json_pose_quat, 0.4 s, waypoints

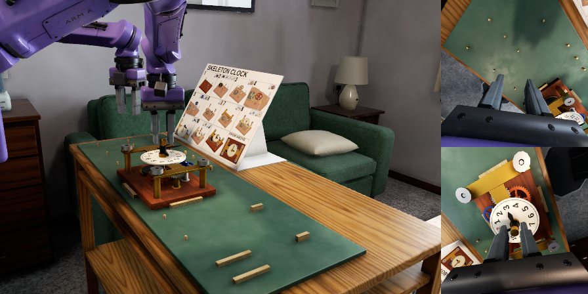R 461 -19 928, 0 0 -100, -97 26 0, 24. L 469 242 947, 0 0 -100, 58 -82 0, 40. Base. Camera 109 -820 1179, 52 80 -30, 84 -54 3
{"right": {"position": [0.461, -0.019, 0.928], "rotation": [0.000, -0.608, 0.794, 0.001], "gripper": 0.024}, "left": {"position": [0.469, 0.242, 0.947], "rotation": [0.002, 0.953, 0.303, -0.001], "gripper": 0.040}, "base": [0.000, 0.000, 0.000]}

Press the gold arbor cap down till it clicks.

{"right": {"position": [0.461, -0.018, 0.941]}}
